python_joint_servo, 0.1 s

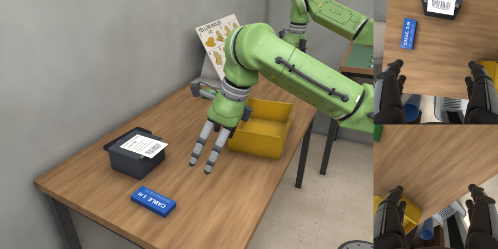R joints 12 -10 75 47 129 137 -113, 530 -291 136, 9 0 -100, -65 -76 -5, 126, tips 18 -74 147, 18 74 147, -18 74 147, -18 -74 147. L joints 13 -6 55 69 140 126 -142, 567 290 135, 31 0 -95, 7 -100 3, 126, tips 19 74 147, 18 -74 147, -18 -74 146, -18 74 147. Torso joints 684. Base. Camera 322 804 512, 46 -75 -48, -87 -50 -5
right.servo_j([0.215, -0.167, 1.305, 0.819, 2.260, 2.382, -1.972])
right.gripper.move(0.126)
right.move_thumb(0.018, -0.074, 0.147)
right.move_index(0.018, 0.074, 0.147)
right.move_middle(-0.018, 0.074, 0.147)
right.move_ring(-0.018, -0.074, 0.147)
left.servo_j([0.225, -0.107, 0.967, 1.212, 2.438, 2.200, -2.473])
left.gripper.move(0.126)
left.move_thumb(0.019, 0.074, 0.147)
left.move_index(0.018, -0.074, 0.147)
left.move_middle(-0.018, -0.074, 0.146)
left.move_ring(-0.018, 0.074, 0.147)
torso.move(0.684)
base.move(0.000, 0.000, 0.000)

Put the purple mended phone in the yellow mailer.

right.servo_j([0.215, -0.165, 1.303, 0.818, 2.261, 2.382, -1.971])
left.servo_j([0.225, -0.105, 0.965, 1.211, 2.439, 2.199, -2.473])
left.move_thumb(0.019, 0.073, 0.147)
base.move(0.001, 0.000, 0.000)
